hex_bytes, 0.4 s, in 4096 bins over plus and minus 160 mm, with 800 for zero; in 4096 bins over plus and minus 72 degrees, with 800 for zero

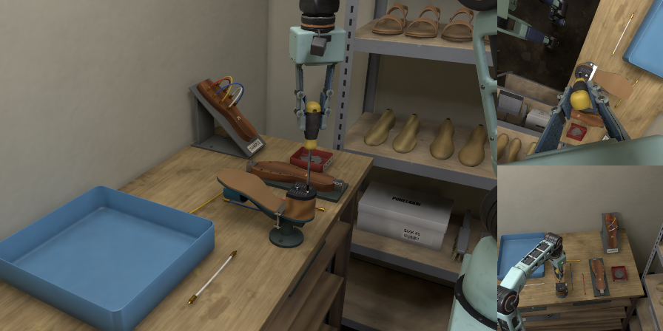R 132 342 892, 1 100 0, -99 1 -16, 30. Base. Camera 657, 0 45 89, 100 0 0

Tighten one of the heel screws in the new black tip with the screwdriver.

80380F80A7FC7FC24AD88800800800
